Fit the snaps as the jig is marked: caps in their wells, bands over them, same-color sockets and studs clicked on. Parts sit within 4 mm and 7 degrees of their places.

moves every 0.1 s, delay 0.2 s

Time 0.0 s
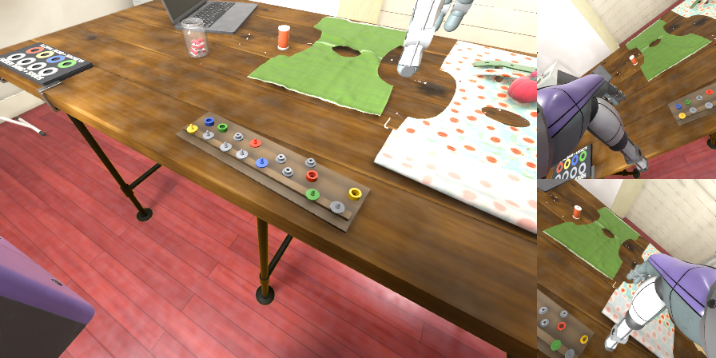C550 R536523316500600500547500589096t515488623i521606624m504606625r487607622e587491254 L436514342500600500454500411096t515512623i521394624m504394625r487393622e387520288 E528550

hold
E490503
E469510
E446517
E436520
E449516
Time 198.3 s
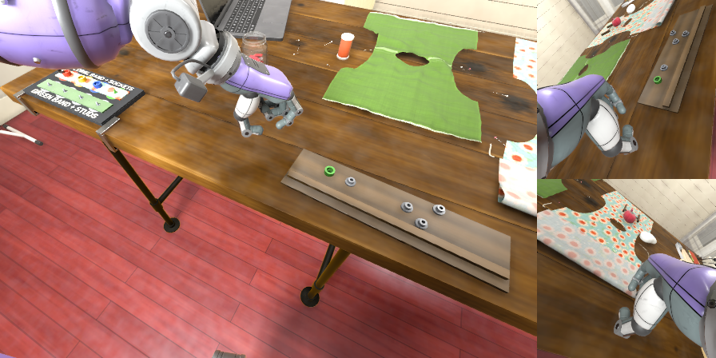C556 R644569253501600500554500584019t517523606i517571608m506543574r490540566e604543167 L503576330503600501405503470012t517472606i518434608m507456574r490460566e409514301 E511555

L539511481500515500500e535506516
L532516484500512500500
L520516491500508499500
L508515497
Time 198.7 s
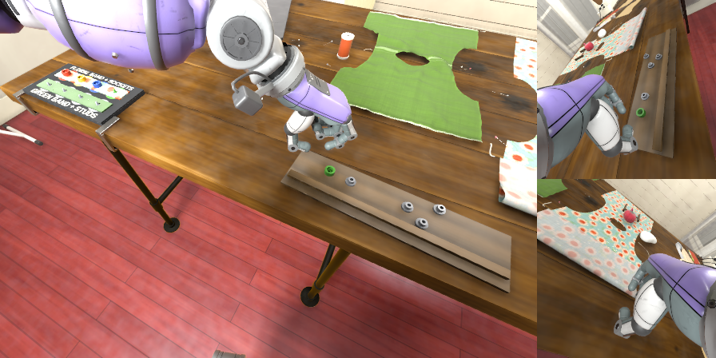C556 R644569252500600500554500584019t517523606i517571608m506543574r490540566e603543167 L522579320503600500400503495012t517472606i518434608m507456574r490460566e425515309 E511555

L501508499
L500503500
hold
hold
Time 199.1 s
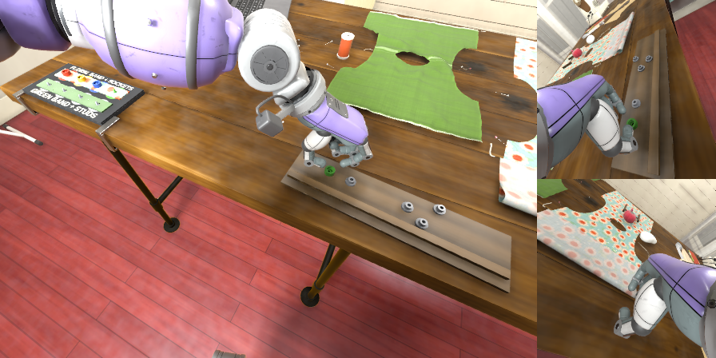C556 R644569253500600500554500584019t517523606i517571608m506543574r490540566e604543167 L528585318503600500400503502012t517472606i518434608m507456574r490460566e431519311 E511555

hold
hold
hold
L499500500
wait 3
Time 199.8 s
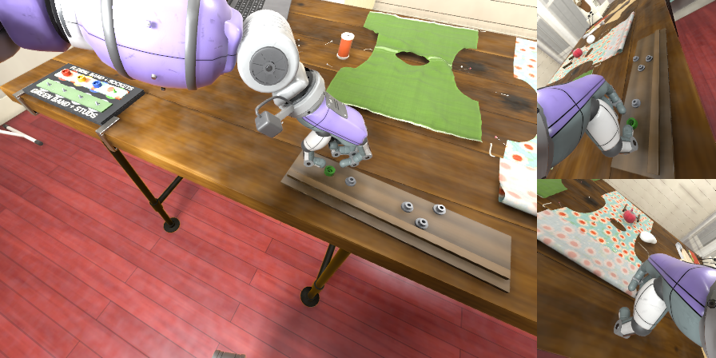C556 R644569253500600500554500584019t517523606i517571608m506543574r490540566e604543167 L528585318504600500400504502012t517472606i518434608m506456574r490460566e430519311 E511555

L499502499
L498504497
L498507497
L499508499
L500507500
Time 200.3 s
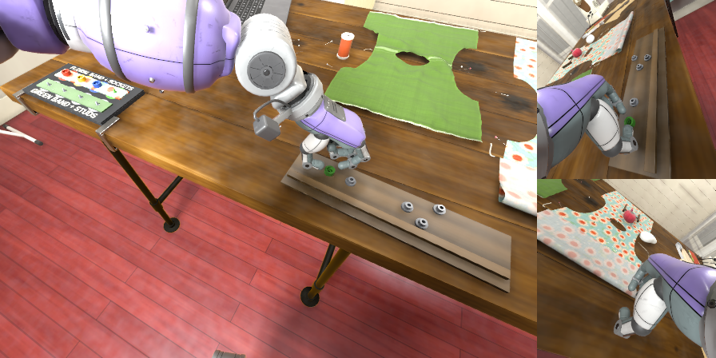C556 R644569253500600500554500584019t517523606i517571608m506543574r490540566e604543167 L527586317504600500400504502012t517472606i518434608m507456574r490460566e430520311 E511555

L500506500
hold
hold
Lt500498500i500503500
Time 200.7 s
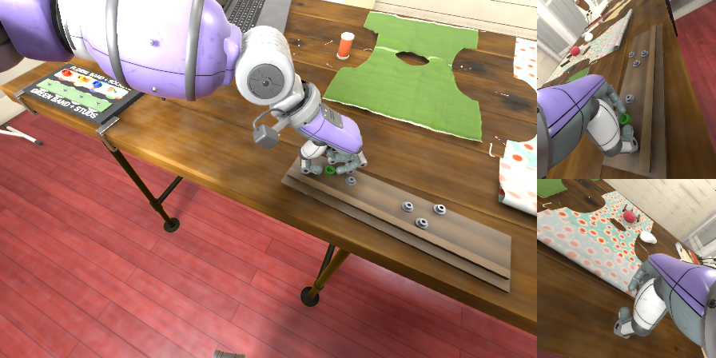C556 R644569253500600500554500584019t517523606i517571608m506543574r490540566e604543167 L527589317504600500400504502012t517472606i518434608m506456574r490460566e430521312 E511555

Lt500495500i500505500
hold
Li501505500
Lt500502500i500501500
Lt501500499i501503498m500500498r500500498
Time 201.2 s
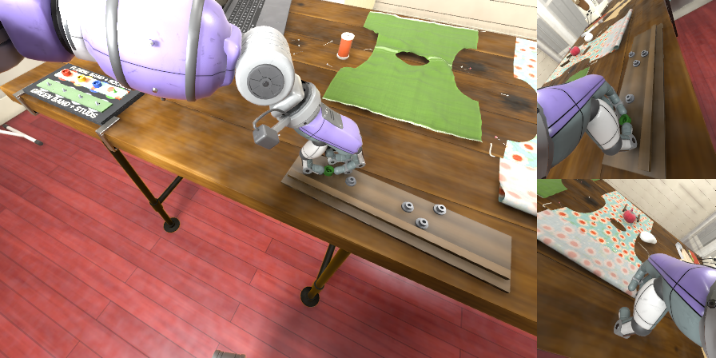C556 R644569253500600500554500584019t517523606i517571608m506543574r490540566e604543167 L527589317504600500400504502007t517469606i518438608m507456574r490460566e430521312 E511555

Li500502498m500500497r500500497
L500499500t500497499i500503499m500500497r500500497
L500496500t500497499m500500497r500500497
L500491500t500498500i500502500m500500497
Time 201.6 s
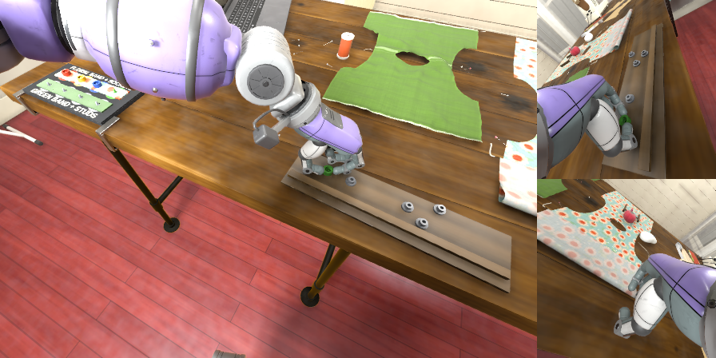C556 R644569253500600500554500584019t517523606i517571608m506543574r490540566e604543167 L527589317504600500400504502006t518469606i518440607m507456572r490460564e430521312 E511555

L498486501500499501500m500500497r500499498e499491499
Re500499500 L490480505500496501500e489486495
Re500497500 L479475510499493500500t500499499e478485490
L467479516500489499500e468488486
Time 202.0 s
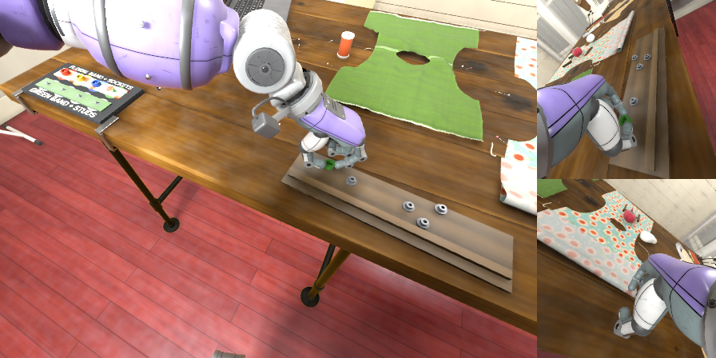C556 R644568252500600500554500584019t517523606i517571608m506543574r490540566e604543167 L526584317503600500400503501005t518468606i518439608m507456568r490459561e430518311 E511555

L458490519500486500500e462493482
L454493522500484500500
L453498522499483501500
L453499523500483501500
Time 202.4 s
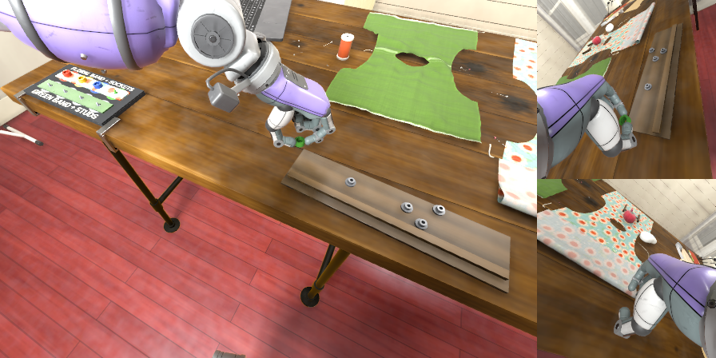C556 R644569253500600500554500584019t517523606i517571608m506543574r490540566e603543167 L511577325504600501402504483005t518468606i518439608m507456568r490459561e417514305 E511555

L454500522500484500500
L455500522500484500500e472504477
L453500522500483501500e475503477
L453500522500484501500e477503477
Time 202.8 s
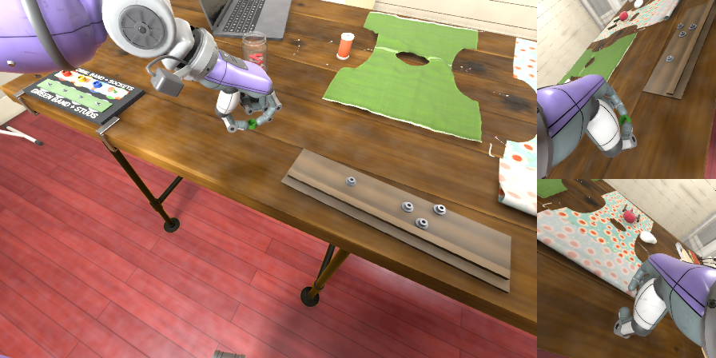C556 R644569253500600500554500584019t517523606i517571608m506543574r490540566e604543167 L491577334504600501409504459005t518468606i518439608m507456568r490459561e402516296 E511555

L454500522500484500500e481504479
L455500523500484500500e484504481
L454500523500483501500
L454500522500484501500
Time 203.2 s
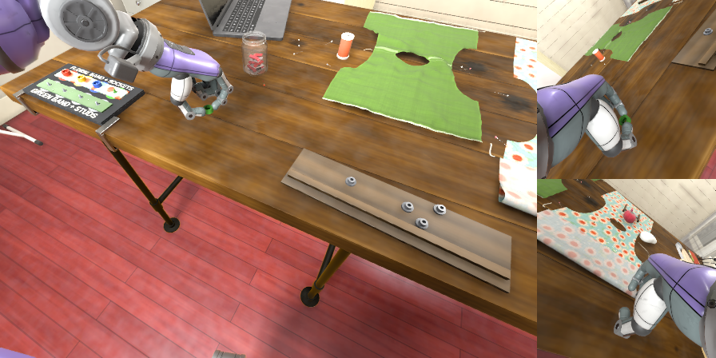C556 R644569253500600500554500584019t517523606i517571608m506543574r490540566e604543167 L473576343503600502420503440005t518468606i518439608m507456568r490459561e392518286 E511555

L454500522500484500500
L454500522500484500500
L454500522501484501500
L454500522501484501500e496500492
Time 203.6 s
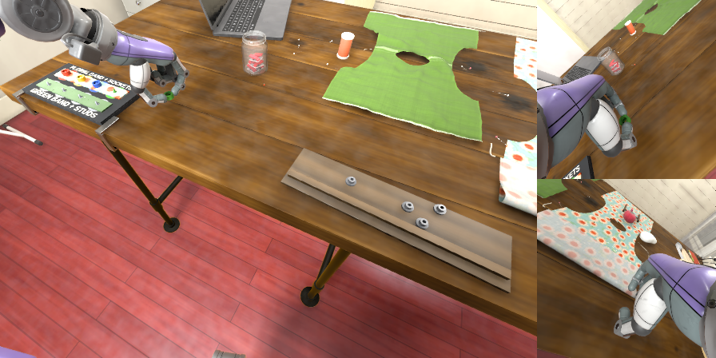C556 R644569252500600500554500584019t517523606i517571608m506543574r490540566e604543167 L450576354503600502440503420005t518468606i518439608m507456568r490459561e386520278 E511555

L454500522500483500500
L454501522500483500500
L455504521500484501500
L461505519500486501500
